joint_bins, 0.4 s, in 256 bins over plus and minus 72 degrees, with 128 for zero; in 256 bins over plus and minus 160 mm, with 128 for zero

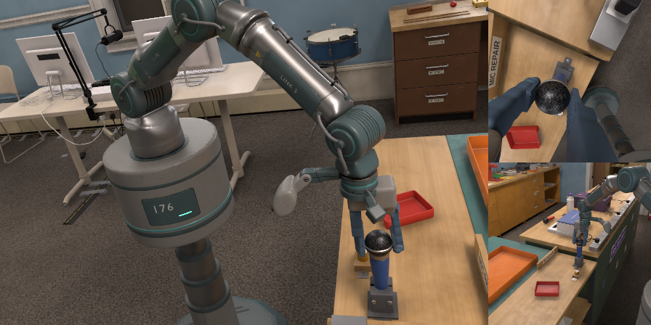R joints -37 54 75 1 52 -128, 567 401 161, -2 1 -100, -28 -96 0, 50. Torso joints 302. Camera 1228 185 751, -88 3 -47, 14 97 -19

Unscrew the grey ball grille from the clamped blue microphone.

129 130 123 128 130 72 113 128
